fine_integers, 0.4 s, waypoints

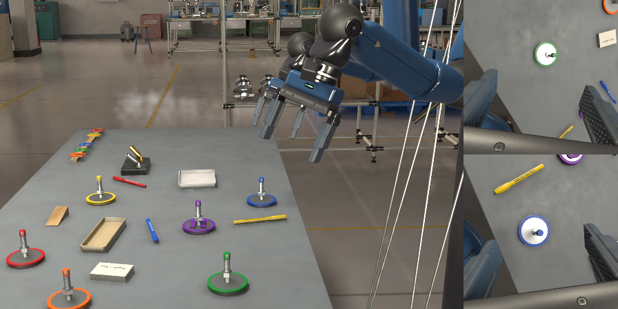R 419 -208 210, 41 12 -90, 81 -51 30, 94. L 603 215 297, 39 -7 -92, 50 -82 28, 94. Camera 1084 1081 575, -37 -88 -29, -92 39 -1
41869,-20775,20982,25613,14940,6442,9400,60346,21469,29701,27818,8455,5285,9400

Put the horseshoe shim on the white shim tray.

44788,-15641,20969,24848,16614,6583,9400,57969,28541,29672,27431,10214,5479,9400
